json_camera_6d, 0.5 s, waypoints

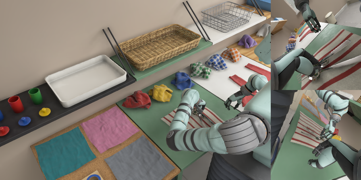R 547 102 1342, 3 76 65, -100 4 1, 20, tips 13 23 105, 17 56 105, 3 55 105. L 368 130 1358, 4 76 65, -77 44 -47, 0, tips 13 -35 102, 17 -42 104, 4 -44 104. Base. Camera 1028, -4 -76 -65
{"right": {"position": [0.547, 0.102, 1.342], "rotation": [0.015, 0.647, -0.762, -0.999, 0.036, 0.011], "gripper": 0.020, "thumb": [0.013, 0.023, 0.105], "index": [0.017, 0.056, 0.105], "middle": [0.003, 0.055, 0.105]}, "left": {"position": [0.368, 0.130, 1.358], "rotation": [0.642, 0.476, -0.601, -0.765, 0.439, -0.470], "gripper": 0.000, "thumb": [0.013, -0.035, 0.102], "index": [0.017, -0.042, 0.104], "middle": [0.004, -0.044, 0.104]}, "base": [0.000, 0.000, 0.000]}

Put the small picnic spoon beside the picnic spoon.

{"right": {"position": [0.547, 0.102, 1.342], "rotation": [0.015, 0.647, -0.762, -0.999, 0.035, 0.011], "gripper": 0.020, "thumb": [0.013, 0.023, 0.105], "index": [0.017, 0.056, 0.105], "middle": [0.003, 0.055, 0.105]}, "left": {"position": [0.368, 0.135, 1.362], "rotation": [0.643, 0.475, -0.601, -0.765, 0.439, -0.471], "gripper": 0.000, "thumb": [0.014, -0.039, 0.101], "index": [0.017, -0.038, 0.102], "middle": [0.004, -0.044, 0.103]}, "base": [0.000, 0.000, 0.000]}
